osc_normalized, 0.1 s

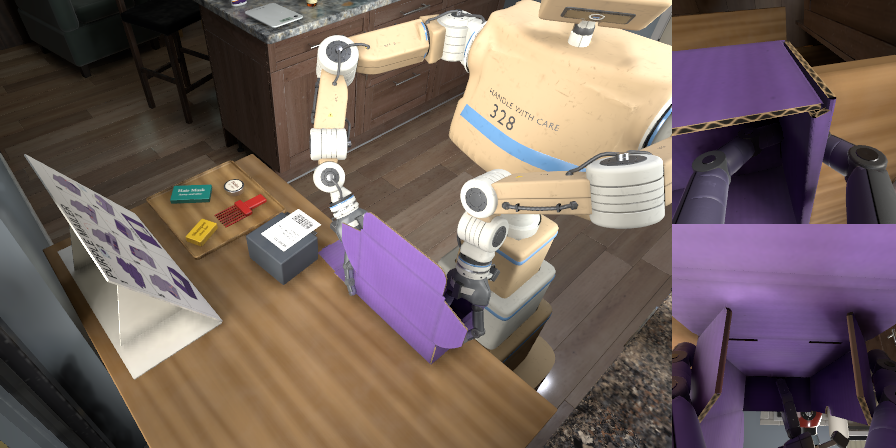R 443 -71 19, -2 71 -71, -100 -2 1, 126, tips 0 -79 144, 0 77 145. L 441 146 19, 30 20 -93, 0 98 21, 3, tips 0 13 145, 0 -7 142. Base. Camera 944 376 830, -46 -54 -71, -77 64 1

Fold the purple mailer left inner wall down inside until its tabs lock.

[0.000, 0.000, 0.000, 0.000, 0.000, 0.000, -1.00, 0.000, -0.030, -0.020, 0.000, 0.030, -0.020, 0.002, 0.001, 0.014, -0.103, 0.004, -0.008, 1.00, 0.000, 0.011, 0.006, 0.000, -0.010, 0.007, 0.000, 0.000, 0.000]
